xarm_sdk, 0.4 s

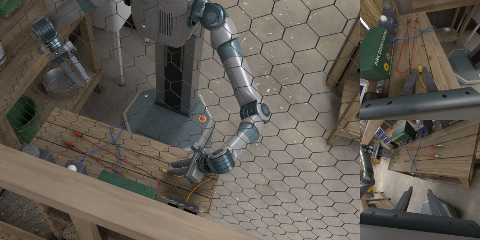R 473 -177 125, 15 69 -71, 15 -72 -67, 50. L 639 336 47, 4 -69 -72, -100 -6 1, 24. Base. Camera 1310 636 1388, -54 -23 -81, -43 90 4
right.set_servo_cartesian([472.9, -177.4, 124.7, -136.3, -12.4, 0.2])
right.set_gripper_position(330)
left.set_servo_cartesian([639.2, 335.8, 47.4, 179.6, -44.0, -86.2])
left.set_gripper_position(160)
base.move(0.0, 0.0, 0.0)

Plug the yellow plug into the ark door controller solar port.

left.set_servo_cartesian([640.0, 316.8, 20.2, 179.8, -44.0, -85.3])
base.move(-0.1, 0.0, 0.0)
